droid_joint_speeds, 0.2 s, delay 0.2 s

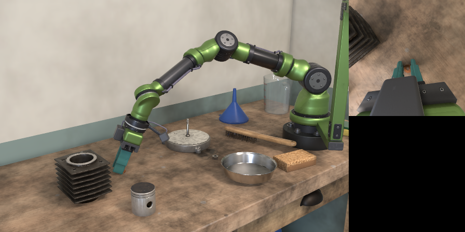R joints -7 66 45 64 -78 55 29, 568 299 17, 39 12 -91, 31 -95 0, 22. Camera 250 1325 509, 14 -94 -31, -99 -14 -2

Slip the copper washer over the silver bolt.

[0.07, -0.18, 0.03, 0.12, 0.07, 0.07, -0.05, 0.81]
